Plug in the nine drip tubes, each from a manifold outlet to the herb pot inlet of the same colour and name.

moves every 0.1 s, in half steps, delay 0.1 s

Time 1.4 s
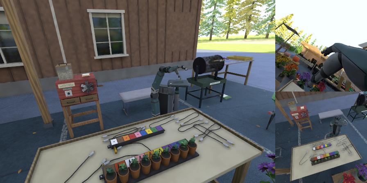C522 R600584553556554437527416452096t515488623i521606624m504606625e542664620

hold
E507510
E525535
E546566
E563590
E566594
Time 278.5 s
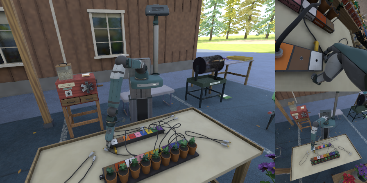C522 R443677440491597523481521404046t514505621i515588622m507544574e469543495

R464500485500506500500
R464498485
R468500488500504500500
R475498491
R485480495498504502500
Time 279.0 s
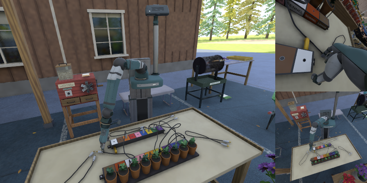C522 R434677437492597524477522405046t514505621i515588622m507544574e465546496

R493466495492506500500
R492476490482518500500
R487500485472528499500
R483514482468530498500
R486518487472524499500
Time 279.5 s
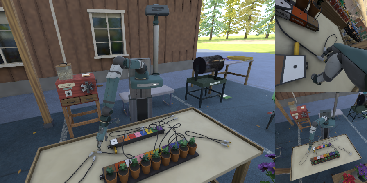C522 R431674433495599510463507407046t514505621i515588622m507544574e464544497

R493512493
R498504498494504501500
hold
hold
R493502497503492507500t501502498i500496494
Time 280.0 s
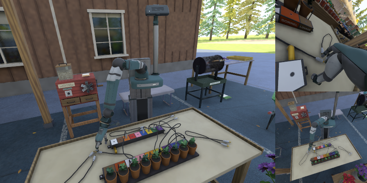C522 R430676431495600500455498411046t514505621i515588622m507544574e463547496

R485504491506484513500t502509491i501488485
R482506488507480516500t502512485
R484506489505480515500t501510496i501495501m500500499
R483504491505480515500t499499498i500500499m499500500
R485502491503482515500t500501496i500499497
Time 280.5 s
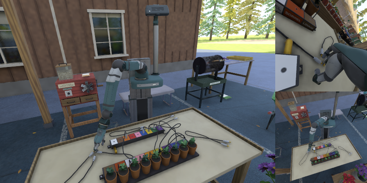C522 R426677429484599503469498405028t516517612i516577613m507544574e463549496

R491502494502490509500t500500494i500501494m500500501
Ri500500497
Rt499500500i501497499
Rt500501500i500499500
R500500498500498502500t501505499i501495500
